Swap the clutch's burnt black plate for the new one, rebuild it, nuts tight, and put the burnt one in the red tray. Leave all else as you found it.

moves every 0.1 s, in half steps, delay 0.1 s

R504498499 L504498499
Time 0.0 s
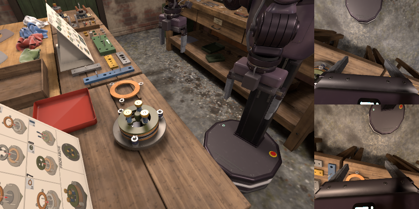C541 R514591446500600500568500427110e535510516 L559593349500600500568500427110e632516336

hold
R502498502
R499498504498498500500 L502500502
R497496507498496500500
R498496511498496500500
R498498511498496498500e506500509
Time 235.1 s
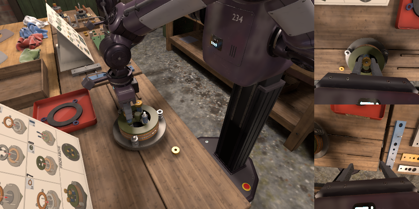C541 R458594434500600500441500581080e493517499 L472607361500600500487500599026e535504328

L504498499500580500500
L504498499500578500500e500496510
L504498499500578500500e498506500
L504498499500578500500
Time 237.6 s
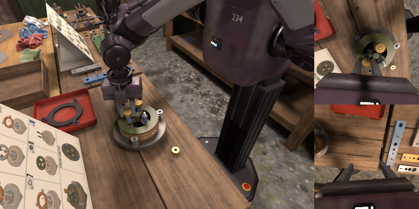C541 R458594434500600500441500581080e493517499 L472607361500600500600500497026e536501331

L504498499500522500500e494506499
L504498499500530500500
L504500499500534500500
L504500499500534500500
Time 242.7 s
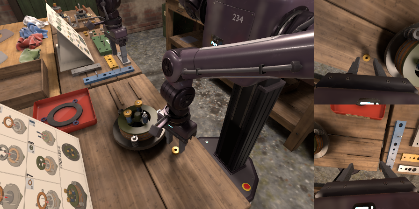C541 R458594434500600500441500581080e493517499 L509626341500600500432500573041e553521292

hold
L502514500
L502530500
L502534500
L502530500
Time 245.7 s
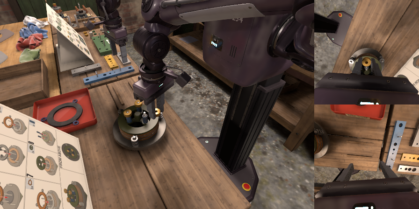C541 R458594434500600500441500581080e493517499 L493599354500600500448500415026e546508306

L465500531500414502500e461516528
L472500524500432502500e469516520
L482508514500456500500
L493514505500476500500
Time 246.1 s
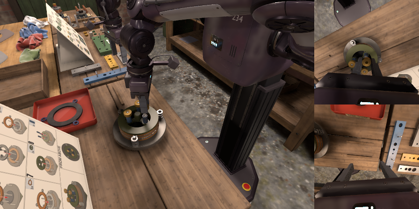C541 R458594434500600500441500581080e493517499 L486601360501600500500500400026e539511311

L500514500
L502510500
hold
hold
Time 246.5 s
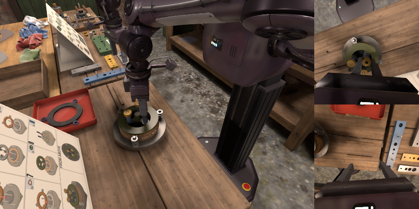C541 R458594434500600500441500581080e493517499 L485602360500600500502500400026e538513311

hold
L504500499
L505502497
L505504497
L504506499
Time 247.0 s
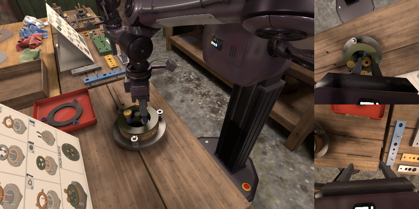C541 R458594434500600500441500581080e493517499 L486603359500600500502500400026e538513311

L504508499
L502510500
L502510500
L504510499500506502500
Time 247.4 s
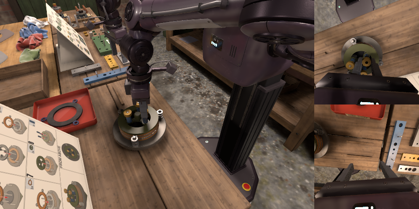C541 R458594434500600500441500581080e493517499 L486606360500600500501500400026e538514311

L502506500500544502500
L502504500500586500500e503482514
L502504500500604500500
L502504500500608500500
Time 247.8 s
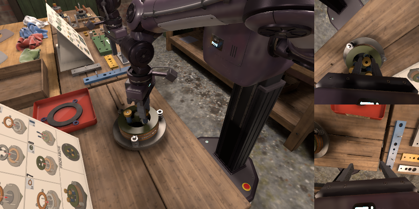C541 R458594434500600500441500581080e493517499 L486606359500600500450500413025e539511312

L502504500500610500500e504476520
L502504500500608500500
L502504500500608500500
L502504500500608500500e505476524
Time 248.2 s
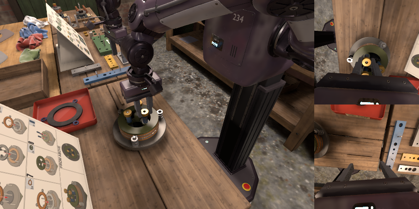C541 R458594434500600500441500581080e493517499 L486606359500600500403500478025e540506315

L502504500500608500500
L502504500498608500500
L502504500498608500500e504478530
L502504500500608500500
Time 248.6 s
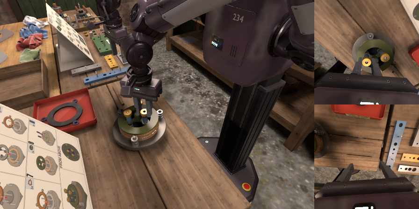C541 R458594434500600500441500581080e493517499 L485606359500600500417500556025e542500321

L502504500500608500500
L502504500500608500500
L502504500500608500500e500490518
L502504500500608500500e498498509
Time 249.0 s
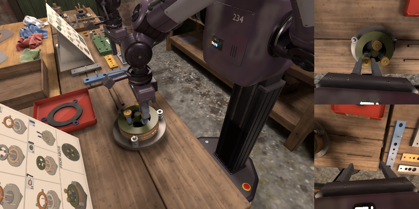C541 R458594434500600500441500581080e493517499 L485606359500600500485500599025e544496326

L502504500500608500500e497502505
L504504499500608500500e494504501
L504504499500608500500e494504501
L504504499500608500500e497500507
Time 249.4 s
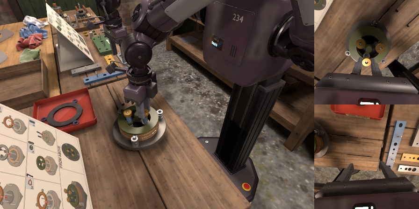C541 R458594434500600500441500581080e493517498 L485606360500600500570500571025e544496326

L504504499500608500500e496502503
L504504499500608500500e493506497
L504504499500608500500e495502503
L504504499500608500500e496504503
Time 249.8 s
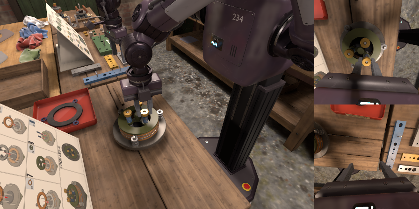C541 R458594434500600500441500581080e493517499 L486606360500600500600500497025e544495326

L504504499500608500500e497502505
L504504499500608500500e497502505
L504506499500608500500
L502506500500600500500
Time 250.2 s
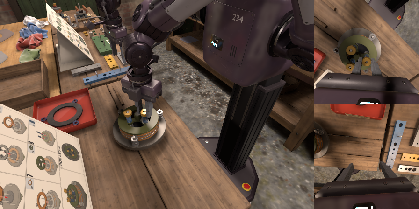C541 R458594434500600500441500581080e493517498 L486606360500600500566500425025e544494328

L502504500500562500500
L502504500500522500500
hold
hold
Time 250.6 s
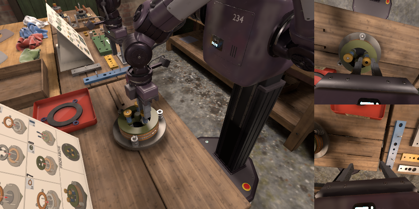C541 R458594434500600500441500581080e493517498 L486606360500600500552500415025e545493330

L502502500500496500514
L502500498500486500509
L502500498500450500500
L502500500500412502500
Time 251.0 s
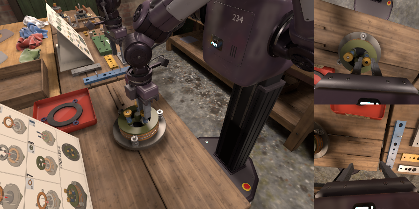C541 R458594434500600500441500581080e493517498 L485606359500600500567499426029e545494329

L504500499500396502500
L504500499500392500500
L504498499500392500500
L502498500500394500500
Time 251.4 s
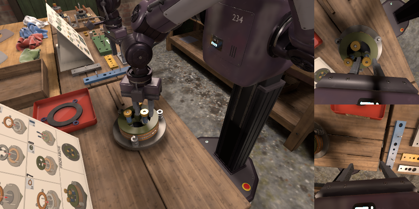C541 R458594434500600500441500581080e493517499 L486606360500600500600500498034e542499322

L502500500500394500500e488524480
L504500499500394500500
L504498499500392502500
L502500500500394502500
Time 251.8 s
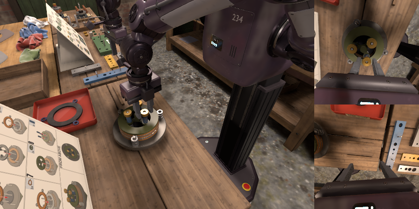C541 R458594434500600500441500581080e493517499 L486606360500600500569500572034e541505316

L504500499500394500500e489524486
L504498499500394500500
L502498500500392500500
L502500498500392500500
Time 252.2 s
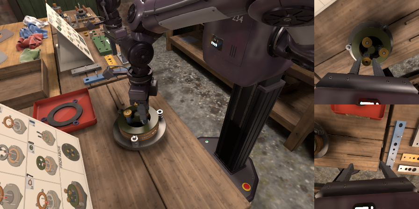C541 R458594434500600500441500581080e493517499 L486606359500600500483500599034e539511312

L504500499500394500500e490522492
L504500499500394500500
L504498499500394500500e496506501
L502498500500394500500e496502503
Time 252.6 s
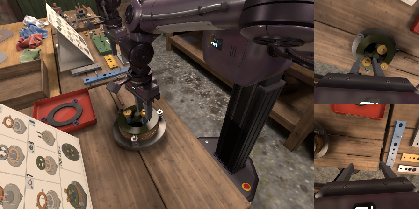C541 R458594434500600500441500581080e493517499 L486606359500600500416500555034e538514310

L502498500500392500500e499496506
L502500500500392500500
L504500499500394500500e499498504
L504500497500394500500
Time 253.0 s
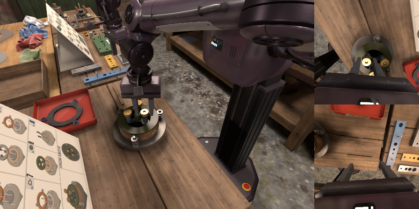C541 R458594434500600500441500581080e493517499 L486606359500600500403500476034e538514311

L504498499500394500500e498500500
L502498500500392500500e498498502
L502498500500392500500e499498504
L504500499500394500500e498500502
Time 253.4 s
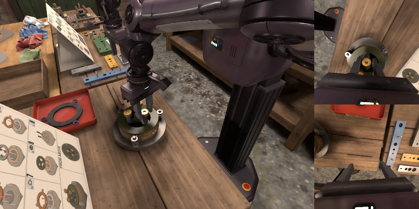C541 R458594434500600500441500581080e493517499 L486606359500600500453500412034e538514311

L504498499500394500500
L502498500500402500466
L502500498500444502500
L504500499500494502500e500498502
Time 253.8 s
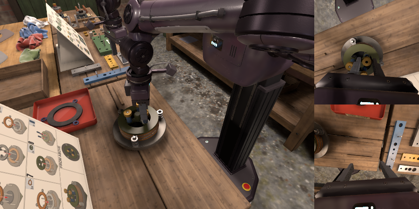C541 R458594434500600500441500581080e493517499 L485606359500600500506500400029e537517309

L504500501500548500500e502484510
L504498499500588500500
L504498499500604500500
L504498499500606500500e504476518
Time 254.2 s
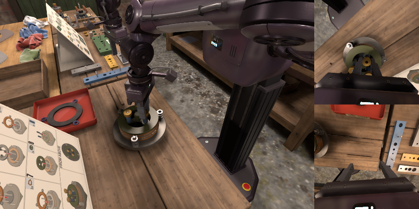C541 R458594434500600500441500581080e493517499 L486606360500600500443500418024e538513311

L504498499500608500500
L504498499500608500500
L504498499500606500500e504476522
L504498499500606500500
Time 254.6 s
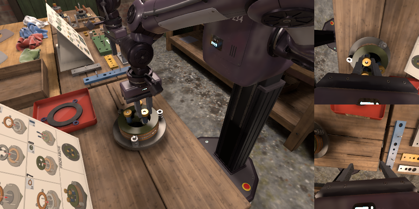C541 R458594434500600500441500581080e493517499 L486606360500600500403500476024e540507314

L502498500500608500500
L502498498498608500500e505474526
L502498498500606500500
L502498498500606500500
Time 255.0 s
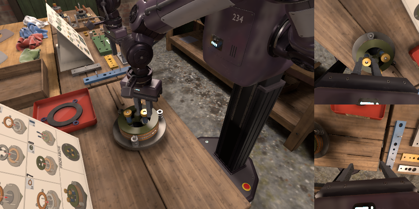C541 R458594434500600500441500581080e493517499 L486606360500600500417500555024e541502319

L502498500498608502500e508474531
L502498500500606502500
L502498500500606500500
L502498500500608500500e502488518
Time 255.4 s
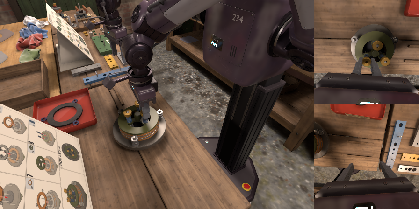C541 R458594434500600500441500581080e493517499 L486606360500600500484500599024e543497325

L502498500500606502500e500494510
L502498500500606502500e499498506
L502498500500608500500e496502503
L502498500500608500500e496502501
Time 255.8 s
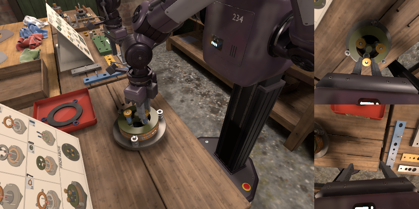C541 R458594434500600500441500581080e493517499 L486606359500600500562500578024e544496326

L502498500500606500500e498502500
L502498500500606500500e498502500
L502498500500608500500e498502500
L502498500500608500500e496502501
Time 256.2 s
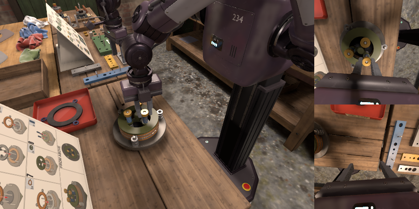C541 R458594434500600500441500581080e493517499 L486606359500600500600500497024e544496326

L502498500500606500500e498502500
L502498500500606500500
L502498500500608500500e502490520
L502498500500600500500
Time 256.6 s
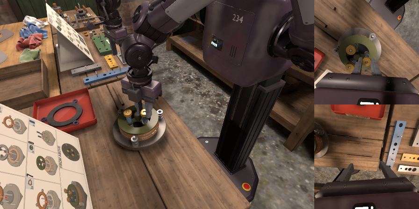C541 R458594434500600500441500581080e493517499 L486607359500600500573500432024e544494328

L504498499500560500500
L504498499500520500500
hold
hold
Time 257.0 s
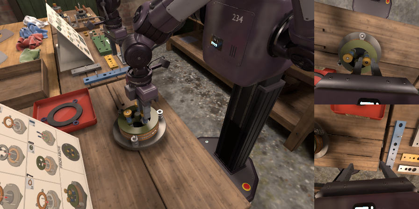C541 R458594434500600500441500581080e493517499 L486607359500600500552500414024e545493330

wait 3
L506498499
hold
hold
L506498499500496500515
L506498499500486500510
L506498499500448500500
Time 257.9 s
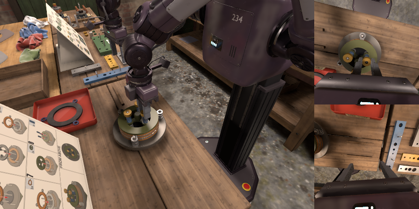C541 R458594434500600500441500581080e493517499 L486607359500600500554500416024e545493330

L506498499500410500500
L504498499500396500500
L502500500500394500500
L502500500500394500500
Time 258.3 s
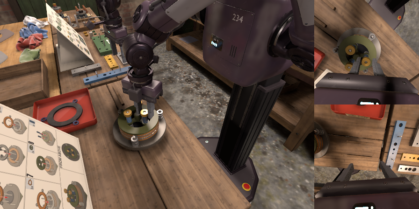C541 R458594434500600500441500581080e493517499 L486606360500600500597500477034e543498323

L502500500500392500500e489522478
L502498500500392502500
L504498499500394502500
L504498499500394500500
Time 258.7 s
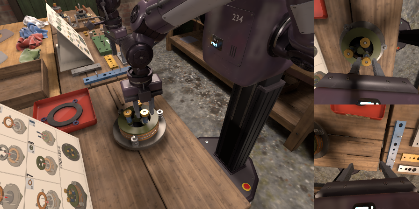C541 R458594434500600500441500581080e493517499 L486606360500600500588500548034e541503317

L502500498500394500500
L502500500500394500500e491524485
L504498499500394500500
L504498499500392500500
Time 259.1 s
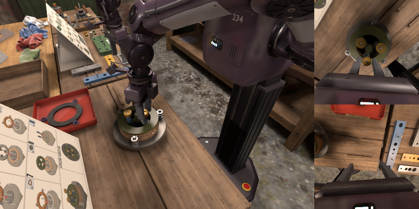C541 R458594434500600500441500581080e493517499 L486606359500600500515500599034e539509313

L502500500500392500500
L502500500500394500500e490522490
L504498499500394500500
L504498499500394500500e496506501
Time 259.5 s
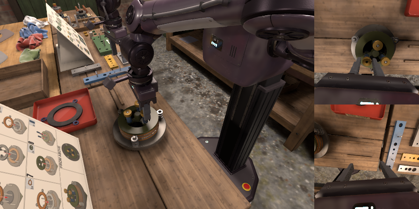C541 R458594434500600500441500581080e493517499 L486606359500600500445500584034e538514310

L502500500500392500500
L502498500500394500500e496502503
L504500499500394500500e499496504
L504498499500392500500e499496506
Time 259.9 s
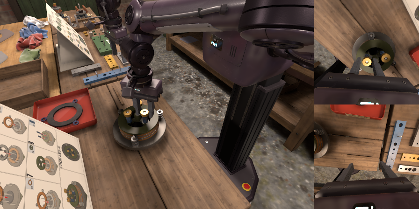C541 R458594434500600500441500581080e493517499 L486606359500600500400500506034e538514310

L504498499500392500500e496502503
L502498500500394500500e496506501
L502500500500394500500e496502503
L504500499500394500500e498502500
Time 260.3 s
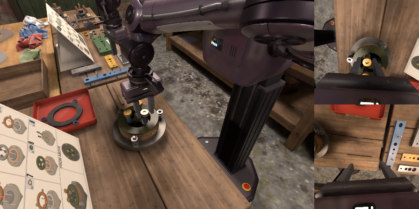C541 R458594434500600500441500581080e493517499 L486606359500600500428500431034e538514310

L504498499500394500500e498498502
L504498499500394500500
L502498500500402500466e495516495
L502500498500442500500
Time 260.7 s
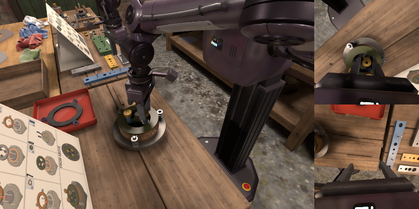C541 R458594434500600500441500581080e493517499 L486606360500600500491500400034e537516310

L502500498500494500500
L504498499500548500500
L504498499500588500500e504480509
L504498499500604500500
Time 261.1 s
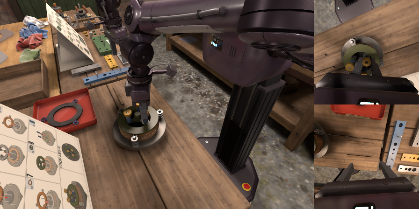C541 R458594434500600500441500581080e493517499 L486606359500600500481500402024e538514310

L504498499500606500500e505476515
L504498499500608500500
L504498499500608500500e505476517
L504498499500606500500
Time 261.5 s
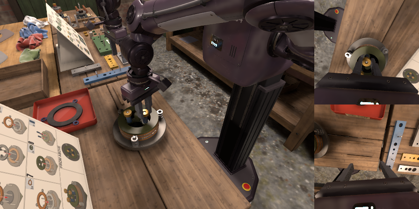C541 R458594434500600500441500581080e493517499 L486606359500600500410500456024e539508314

L504498499500608500500e506476521
L504498499500608500500
L506498499500606500500e507476523
L506498499500606500500
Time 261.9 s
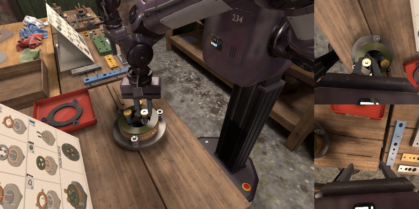C541 R458594434500600500441500581080e493517499 L486607359500600500407500537024e541503318

L506498499500608500500
L506498499500608500500e505476527
L506498499500606500500
L506500499500606500500
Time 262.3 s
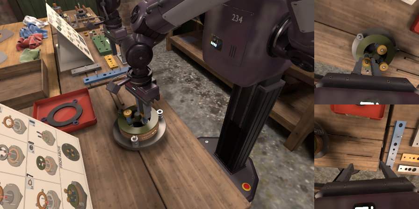C541 R458594434500600500441500581080e493517499 L485607359500600500464500593024e543497323

L506498499500606500500e502490518
L506500499500608500500e499500506
L506500499500608500500e497500505
L506500499500606500500e496502503
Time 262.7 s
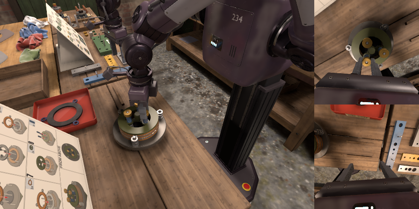C541 R458594434500600500441500581080e493517499 L485607360500600500545500589024e544496326

L506500499500606500500e497500505
L506500499500606500500e496502503
L506500499500608500500e495506497
L505500497500608500500e496504501
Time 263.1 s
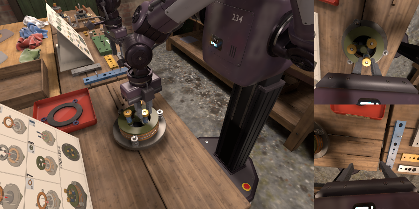C541 R458594434500600500441500581080e493517499 L486607360500600500593500538024e544496326

L505500497500606500500e496502503
L505500497500606500500e494504499
L505500497500606500500
L505500497500606500500
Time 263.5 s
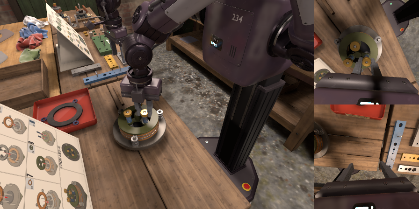C541 R458594434500600500441500581080e493517499 L486607360500600500590500457024e544495327

L504500497500600500500
L504500497500562500500
hold
hold
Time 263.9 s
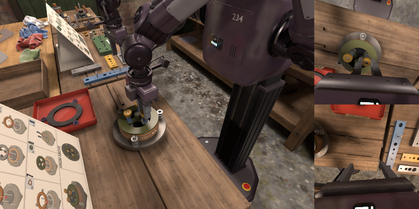C541 R458594434500600500441500581080e493517499 L486607360500600500551500414024e545492331

hold
L504498497500496500515
L504498497500484500510
L504500499500448500500
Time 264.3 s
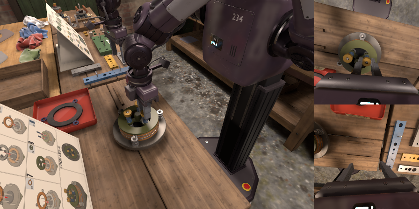C541 R458594434500600500441500581080e493517499 L486607359500600500560500420031e545493331

L504500499500410500500
L502498500500394502500
L502498500500394500500
L502498500500394500500
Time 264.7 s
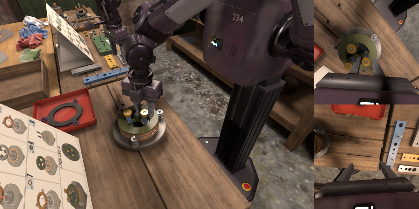C541 R458594434500600500441500581080e493517499 L486607359500600500599500487034e543497324

L502498500500394500500
L504500499500392500500
L504500499500392500500
L502498500500394500500
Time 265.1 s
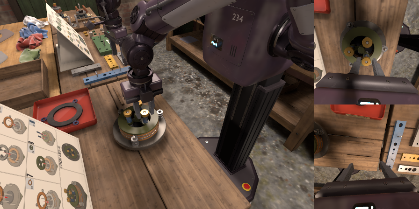C541 R458594434500600500441500581080e493517499 L486607359500600500576500565034e541503317

L502498500500394500500e489524486
L504500499500394500500
L504500499498394500500
L504500499500394500500
